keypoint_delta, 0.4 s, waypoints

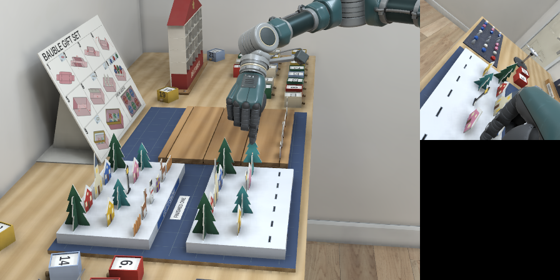R 78 537 1271, -5 99 -12, -25 -13 -96, 0, tips 16 39 124, 17 51 125, 7 45 63, -10 43 56, -22 42 51. Base. Camera 654, -1 39 92, 100 2 0

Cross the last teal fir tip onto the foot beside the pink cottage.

R501524500499501504496499495t502509497i501490496m500500500r500499500l501499501
